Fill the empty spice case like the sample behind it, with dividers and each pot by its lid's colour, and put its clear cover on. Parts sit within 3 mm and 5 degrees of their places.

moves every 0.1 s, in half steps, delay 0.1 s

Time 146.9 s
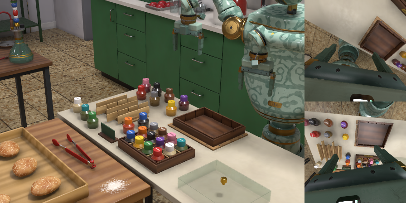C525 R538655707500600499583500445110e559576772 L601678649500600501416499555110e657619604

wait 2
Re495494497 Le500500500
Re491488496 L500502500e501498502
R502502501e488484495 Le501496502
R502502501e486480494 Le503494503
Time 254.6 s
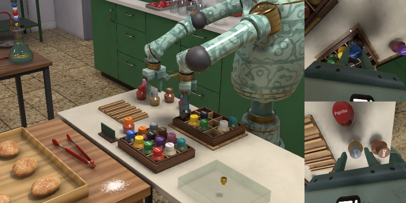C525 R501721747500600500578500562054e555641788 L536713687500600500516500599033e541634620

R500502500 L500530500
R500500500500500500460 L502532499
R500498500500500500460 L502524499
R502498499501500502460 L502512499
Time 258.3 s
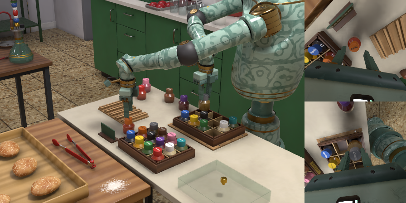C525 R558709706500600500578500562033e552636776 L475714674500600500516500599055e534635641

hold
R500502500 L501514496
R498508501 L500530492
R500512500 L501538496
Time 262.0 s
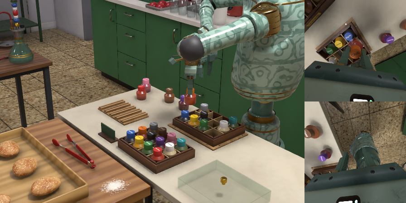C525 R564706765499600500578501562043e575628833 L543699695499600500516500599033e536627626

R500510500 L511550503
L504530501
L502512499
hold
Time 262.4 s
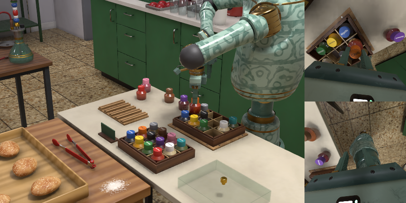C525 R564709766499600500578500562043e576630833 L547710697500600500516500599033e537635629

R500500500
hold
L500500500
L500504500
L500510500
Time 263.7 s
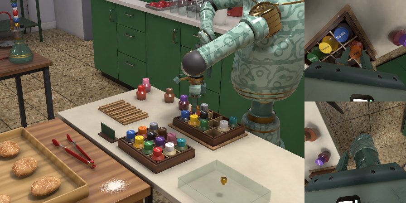C525 R564709767499600500578500562043e576630833 L547720697500600500516500599033e539641630

hold
hold
L500500500500500500510
hold
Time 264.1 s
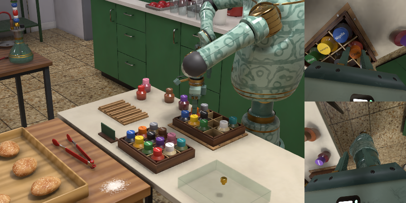C525 R564709766499600500578500562043e576630833 L547722697500600500516500599033e540642630

hold
hold
R496498509499500498511 L502490499
R490498524 L502476499
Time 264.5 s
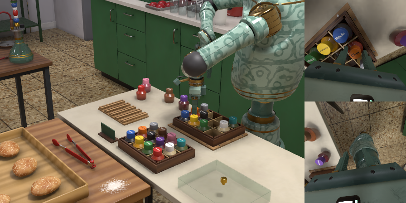C525 R564709767500600500578500562043e576630833 L547721697500600500516500599043e540642630

R480500545500500500500 L499452498
R468500569 L497426497500502500500
R462500586 L485420485498512501500
R460500592 L467434464498522501500
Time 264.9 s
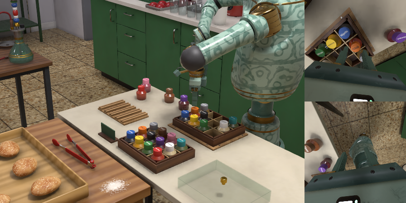C525 R558709779500600500578500562054e583627839 L547709696500600501518499598043e538636628

R458500593 L451458445499530498500
R458498593 L437482431499534498500
R457498591 L431496426500536500500
R456500595 L428498423500538500500
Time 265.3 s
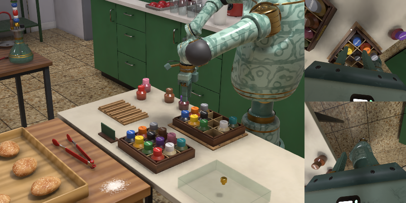C525 R549709800500600500578500562054e593622846 L535701683500600500540500592043e541626616

R458500595 L429500424500538500500
R458500593 L429500426498538501500
R456500594 L431500424498538501500
R457498591 L431500424501538502500
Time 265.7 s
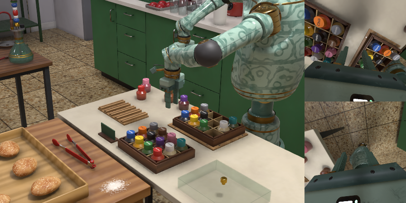C525 R539709821500600500578500562054e598621848 L519701666501600500565500576043e548624606

R458500593 L431500424501538502500
R458500593 L431498424500538500500
R459502591 L431498424498538501500
R459502591 L429500426499538502500
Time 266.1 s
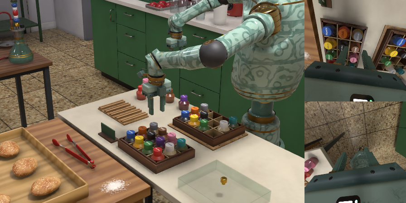C525 R530709842500600499578500562054e596622847 L503701649501600501584499555043e551623602

R465504574e463510479 L429502426501538502500
R477510550 L431504424501538502500
R487508527 L434514427499534502500
R496504509 L438530434499526502500
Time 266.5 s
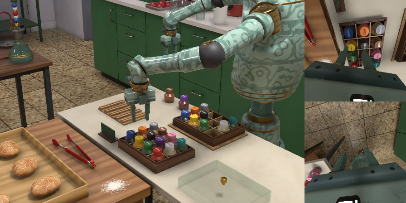C525 R523711856500600499578500562054e588625843 L488702632501600501596499529043e550624604

L453538453498518501500
L476538475
L490528493499502502500
L498514501
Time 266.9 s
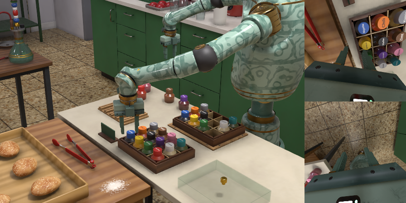C525 R523711857500600500578500562054e588626842 L479710623501600500598499519043e545630611

hold
hold
hold
B499500503
B496501514
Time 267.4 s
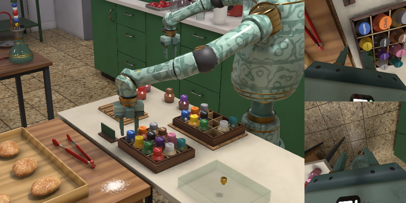C525 R523711857500600500578500562054e588626842 L479711623500600500598500519043e545631612

B491502529
B486502543
B483503554
B480503563
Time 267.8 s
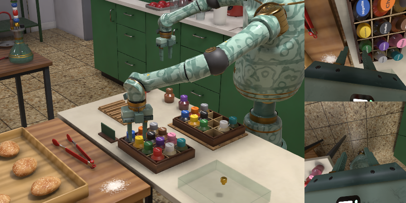C525 R515711847500600500573500568054e581626838 L490711610500600500596500527043e557631604

L500498500 B478503569
B478503570
B478504569
B480504564
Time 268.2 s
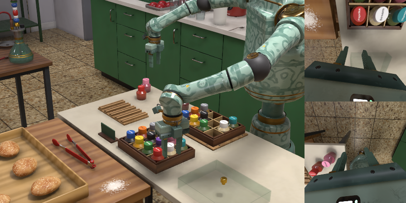C525 R500711819500600500558500582054e566626823 L524711582500600500589500546043e590631590

B483503555
B486502544
B490502531
B495501515
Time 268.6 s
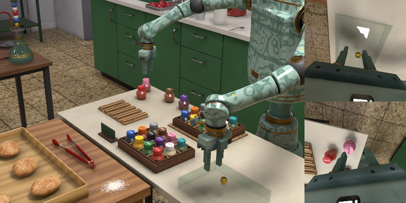C525 R492711793500600500543500590054e555626809 L556711564500600500580500560043e620631583

R498500501
hold
hold
hold
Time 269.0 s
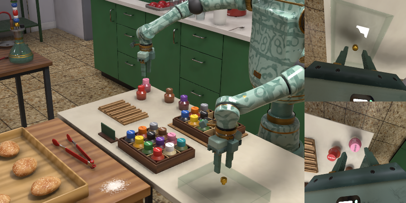C525 R490711789500600500540500592054e554626806 L561711562500600500578500562043e625631583

R502500499
R500516500
R496532501
R498546501
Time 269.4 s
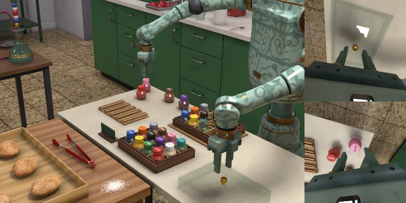C525 R490713789500600500540500592054e554627805 L561711562500600500578500562043e625631583

R500550500
R502534499
R500514500
hold
